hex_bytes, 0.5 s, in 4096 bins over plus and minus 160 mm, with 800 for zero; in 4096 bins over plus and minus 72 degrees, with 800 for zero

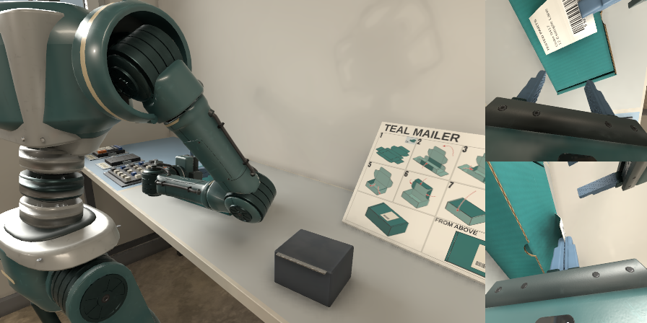R -107 310 924, 59 14 79, 7 -99 12, 0. L -138 274 1036, 12 99 -8, -95 9 -30, 71. Base. Camera 422, -1 29 96, 100 2 0

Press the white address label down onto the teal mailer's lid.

8036E97D4800800800FFBAC065A9967AA76A8A95BE800800800
